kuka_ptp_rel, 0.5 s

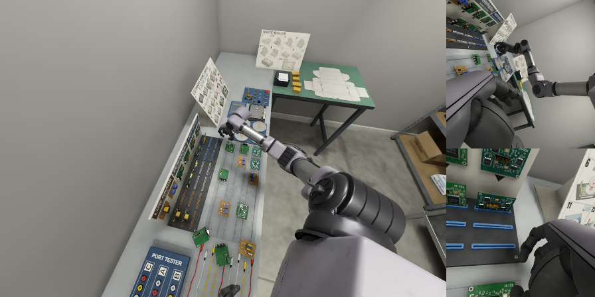R joints 11 41 80 43 -69 9, 481 -541 56, -19 17 -97, 95 -23 -23, 18, tips 16 23 108, 23 69 109, 5 43 74, -11 40 66, -27 37 60. L joints -52 23 141 109 -74 12, 66 53 235, -60 -77 22, -75 64 19, 96, tips 15 12 123, 26 -105 124, 5 -106 125, -16 -106 122, -40 -102 103. Torso joints 563. Base. Head -57 57. Camera 198 -59 805, 29 -46 -84, -84 -54 0

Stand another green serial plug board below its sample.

R: PTP_REL {A1 -14.50, A2 13.70, A3 6.29, A4 23.70, A5 14.59, A6 -41.36}
R: GRIP(18.5)
L: PTP_REL {A1 0.12, A2 -0.02, A3 -0.02, A4 -0.01, A5 -0.02, A6 0.08}
